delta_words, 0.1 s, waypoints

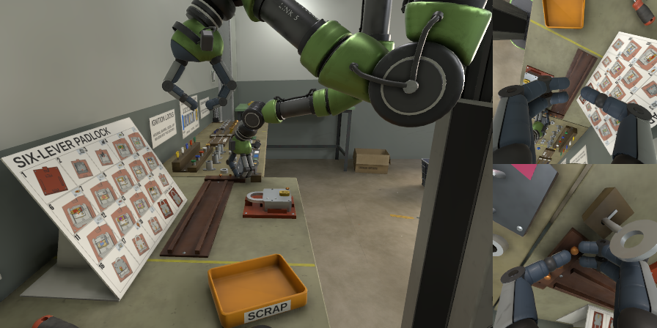R -35 356 972, -8 99 -9, 64 -2 -76, 10, tips 0 -14 129, 12 13 131, -12 13 131. L -84 66 552, 0 100 0, -97 0 -25, 15, tips 0 17 129, 12 -15 131, -12 -15 131. Base. Camera 372, -1 30 95, 100 2 0

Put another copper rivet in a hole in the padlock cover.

R down 1 tipaway 0 close 1t500502500i500498500m500498500 L right 0 tipaway 0 open 1t500499500i500500500m500500500 B500500500
